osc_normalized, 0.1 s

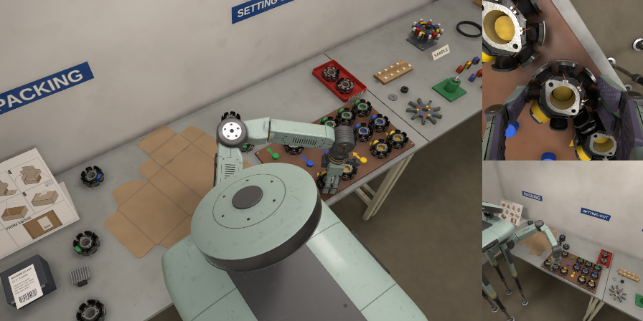R 325 -493 38, 1 0 -100, -78 63 -1, 82. Base. Camera -119 190 1225, 48 -31 -82, -55 -83 0

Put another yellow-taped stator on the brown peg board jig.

[0.002, -0.002, -0.001, 0.000, 0.000, 0.000, -0.20, 0.000, 0.000, 0.000]
